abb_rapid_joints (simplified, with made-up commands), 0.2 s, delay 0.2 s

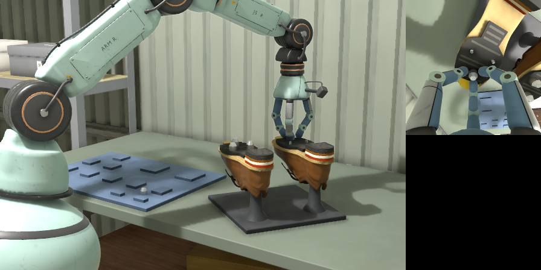R joints 27 38 67 4 67 -170, 534 -271 953, 0 0 -100, -79 62 0, 24, tips 0 -20 147, 17 10 146, -17 10 147. Torso joints 232. Base. Camera -780 -982 1295, 78 59 -23, 60 -80 -1
MoveAbsJ [26.6,37.7,66.9,4.5,66.7,-169.9], v10, fine, tool0;
g_MoveTo 23.7;
Set_thumb [0.0,-20.2,146.9];
Set_index [17.0,10.1,146.4];
Set_middle [-17.0,9.8,146.9];
Set_torso [232.3];
Set_base [0.0,0.0,0.0];

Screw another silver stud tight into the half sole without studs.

MoveAbsJ [26.6,37.7,66.9,4.5,66.7,-166.9], v10, fine, tool0;
g_MoveTo 11.8;
Set_thumb [0.0,-14.2,146.9];
Set_index [11.9,6.8,146.5];
Set_middle [-12.0,6.8,146.9];
